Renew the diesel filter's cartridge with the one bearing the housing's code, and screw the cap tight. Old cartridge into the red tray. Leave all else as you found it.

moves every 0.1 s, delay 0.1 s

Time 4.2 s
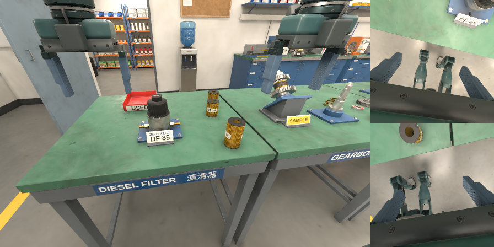C532 R553525327500600501598500518110e600489271 L448526327499600500598501518110e407486266 E490532

hold
B502500496
B508498486
B517496472
B525494458
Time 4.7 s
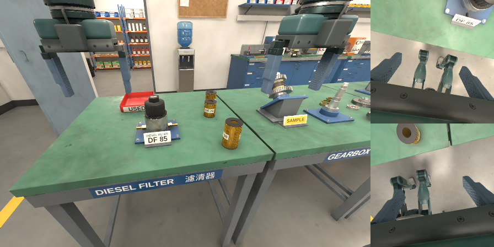C531 R553524327500600501598499518110e599489271 L448526327499600501598500518110e406486264 E490532

B532492446
B537491436
B541489430
B543488426
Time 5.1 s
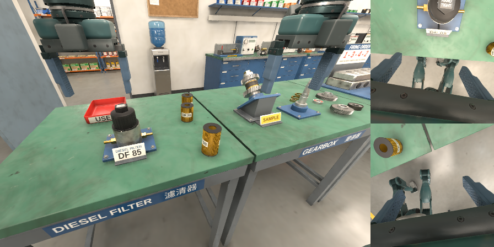C532 R553525327500600501598500518110e598489271 L448526327499600500598501518110e406486261 E490532

B544488425
B542489428
B539490433
B534491441
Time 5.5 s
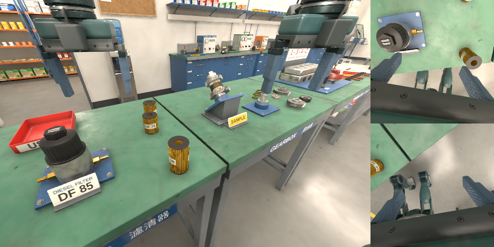C532 R553525327500600501598500518110e598489271 L448526327499600500598501518110e406486261 E490532

B528493451
B520495464
B512497478
hold
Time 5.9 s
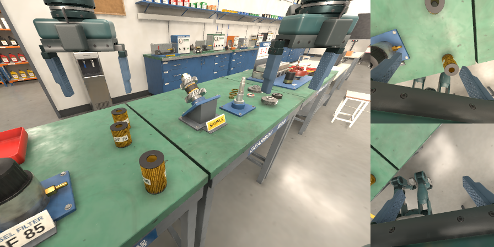C532 R553525327500600501598500518110e599489271 L448526327499600500598501518110e406486264 E490532

hold
hold
hold
hold
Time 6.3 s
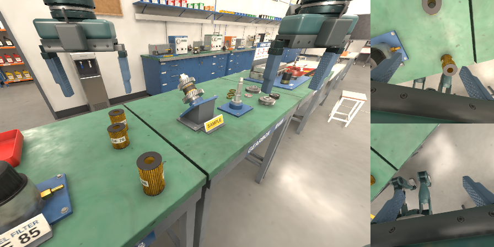C531 R553525327500600501598500518110e600489271 L448526327499600500598501518110e407486266 E490532

E503500
E521502
E551505
E585508
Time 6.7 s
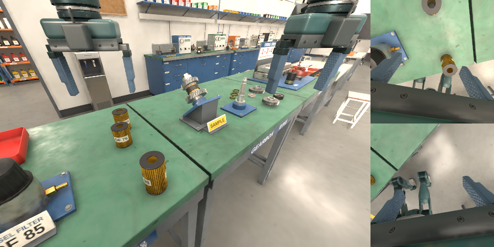C532 R557525325500600501599500514110e601488266 L452526329499600500599501514110e408486269 E492532

E612510
E624511
E618511
E594509
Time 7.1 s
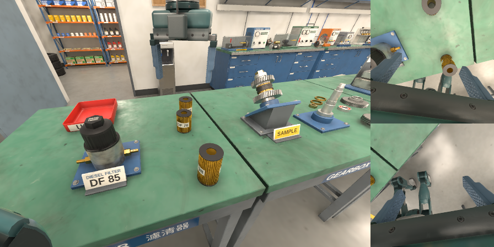C534 R593524288501600501595500468110e607488216 L501525338500600501595501469110e436485304 E518535

E558506
hold
hold
hold
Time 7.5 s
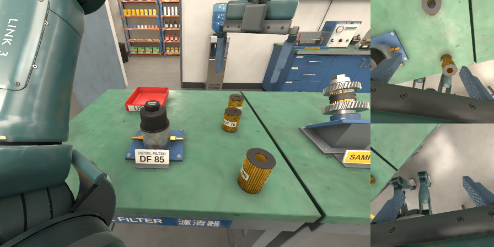C536 R605523261501600501584500445110e600487188 L529524333500600501584501446110e457484317 E533536

hold
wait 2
L489502501500501500500
L475503502500503500500
L460505503500505500500
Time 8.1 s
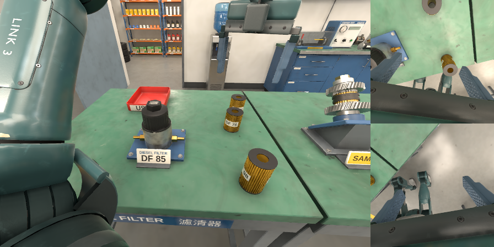C536 R605523260501600501583500445110e600487187 L528525333500600501583501445110e456485318 E534536

L451506503500506500500e452508504
L446508504499506500500e447511502
L444508504499507500500e447516501
L444510504499507501500e449521500
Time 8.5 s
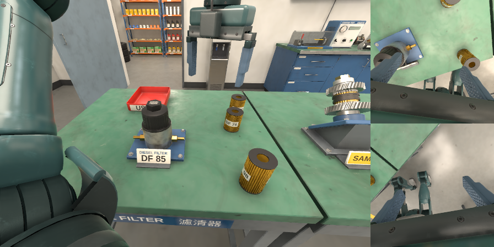C536 R605523260501600501583500445110e600487187 L509527334500600501579500438110e436488320 E534536

L445512504500506501500e451526498
L448515504500506500500e454529497
L452517504500506500500
L463515503500505501500
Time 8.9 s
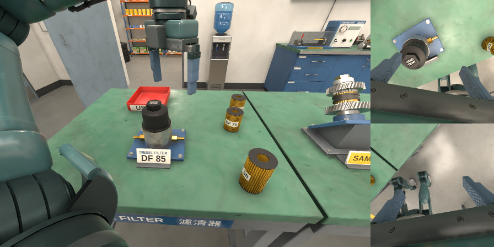C536 R605523260501600501583500445110e600487187 L485533336501600500572500431110e415499319 E534536

L475511502e482525502
L488506501500501501500
hold
hold
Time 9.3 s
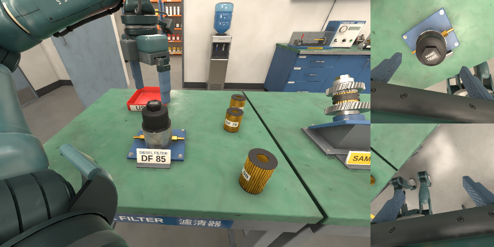C536 R605523260501600501583500445110e600487187 L473538337500600500569500427110e405510319 E534536

hold
L500509501500507500478
L500518502500515500500
L500525502500519500500
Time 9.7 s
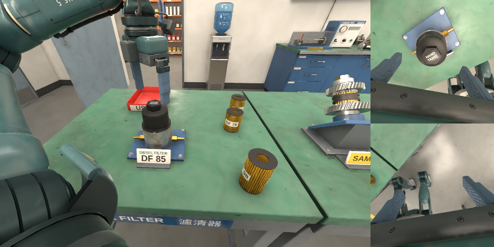C536 R605523260501600501583500445110e600487187 L473539337500600500566500425109e405510319 E534536

L501528502500519500500
L501528501500515500500
L501525501500509500500
L500521500500504500500
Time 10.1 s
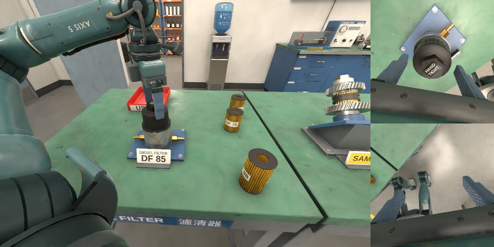C536 R605523260501600501583500445110e600487187 L474551338499600500544500410088e403516321 E534536

L500518500
L500511500e498502499
Le498498498
hold
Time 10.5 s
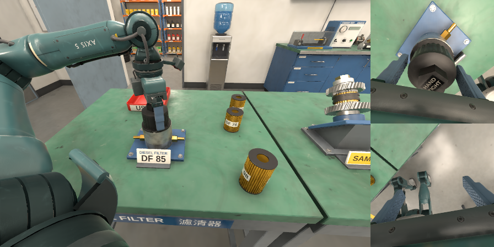C536 R605523260501600501583500445110e600487187 L474558338499600500541500409088e402519321 E534536

hold
L500500500500500500475
hold
hold
